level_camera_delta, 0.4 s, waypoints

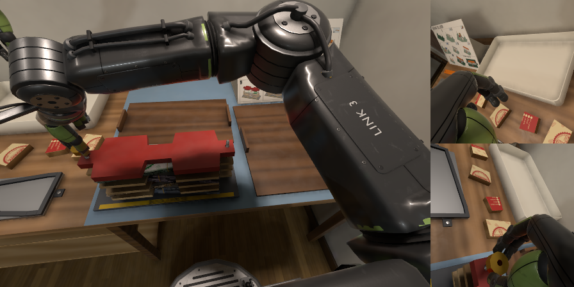R -295 311 257, 0 100 1, -82 -1 58, 23, tips 15 27 124, 24 66 125, 6 64 125, -11 43 56, -22 42 51. L -419 182 394, 1 100 2, 84 0 -55, 59, tips 15 -10 124, 24 -83 126, 7 -84 126, -10 -40 66, -22 -39 60. Base. Head -10 49. Camera 492, 0 76 65, 100 0 0

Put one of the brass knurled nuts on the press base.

R500511500500500500485t502516496i499490497m500494498r500500500l501500500 L500500500500500500499t500500500i500500500m500500500l500500500 B500500500
